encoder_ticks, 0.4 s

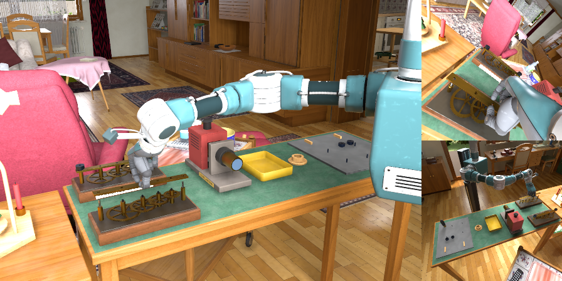R joints 88 -3 -91 66 53 -97 104, 632 115 100, 1 2 -100, 80 -59 0, 6, tips 16 32 107, 18 60 108, 7 45 63, -10 42 56, -22 42 51. Torso joints 599. Base. Camera 62 881 553, 41 -85 -34, -90 -44 -1
3049,2016,1010,2797,2646,949,3232,6,16,32,107,18,60,108,7,45,63,-10,42,56,-22,42,51,599,0,0,2048

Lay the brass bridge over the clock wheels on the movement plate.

3046,2015,996,2793,2650,965,3231,0,17,41,102,20,49,103,7,45,63,-10,43,56,-22,42,51,601,0,0,2048
